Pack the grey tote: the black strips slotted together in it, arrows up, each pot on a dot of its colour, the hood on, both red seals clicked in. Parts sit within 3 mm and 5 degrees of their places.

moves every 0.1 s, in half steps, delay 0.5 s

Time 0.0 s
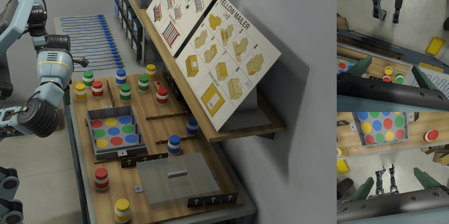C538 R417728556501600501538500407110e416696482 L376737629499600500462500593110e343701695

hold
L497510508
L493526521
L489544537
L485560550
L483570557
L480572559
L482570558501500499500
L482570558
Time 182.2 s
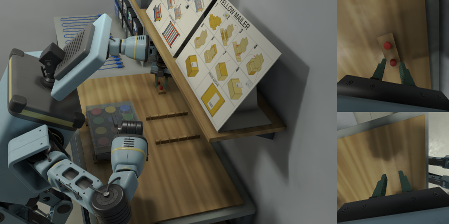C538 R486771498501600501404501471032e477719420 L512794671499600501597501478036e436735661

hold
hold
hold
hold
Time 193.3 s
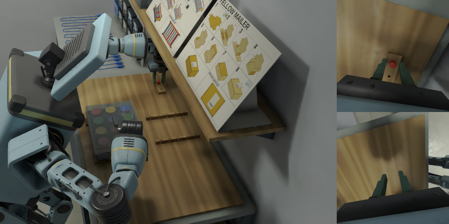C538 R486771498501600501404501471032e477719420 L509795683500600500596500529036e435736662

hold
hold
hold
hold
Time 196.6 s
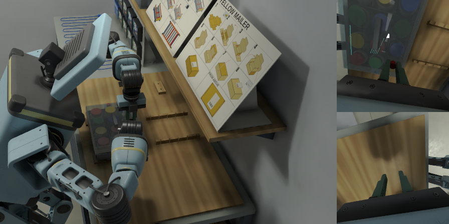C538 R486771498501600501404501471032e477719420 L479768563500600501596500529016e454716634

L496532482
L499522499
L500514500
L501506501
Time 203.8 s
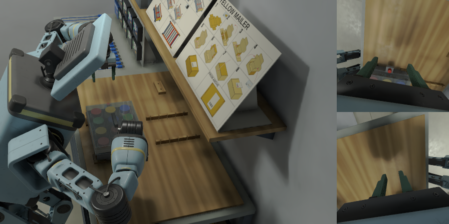C538 R486771498501600501404501471032e477719420 L443763637500600500596500529080e384728681

hold
hold
hold
hold
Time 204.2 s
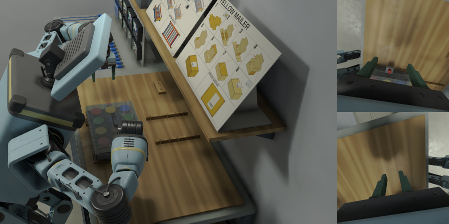C538 R486771498501600501404501471032e477719420 L443763637500600500596500530080e384728681

hold
hold
hold
hold
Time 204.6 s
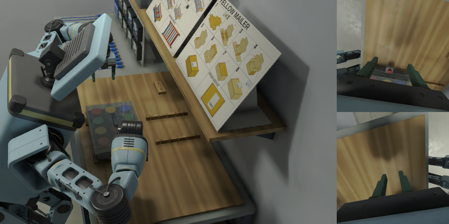C538 R486771498501600501404501471032e477719420 L443763637500600500596500530080e384728681

done
